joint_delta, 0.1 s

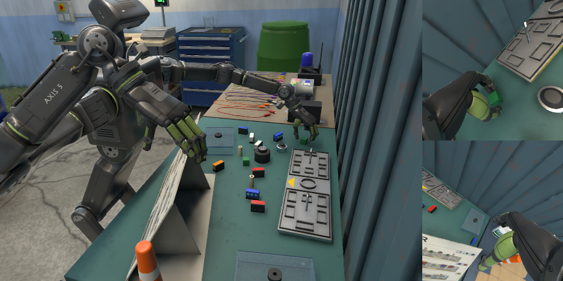R joints 110 82 -65 114 91 -98 32, 381 -381 377, 0 0 -100, 100 0 0, 96, tips 15 -12 123, 21 106 124, 4 106 125, -13 107 122, -28 104 102. L joints 70 51 -81 60 92 -42 -15, 626 382 29, 0 0 -100, -95 32 0, 41, tips 15 -19 124, 24 -74 125, 6 -75 125, -10 -40 66, -21 -39 60. Torso joints 463. Base. Camera 617 -826 660, -29 83 -48, 95 31 -5

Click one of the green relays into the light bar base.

L495496501495501505497499t500499500i500501500m500501500r499500500l501500499 B500500500
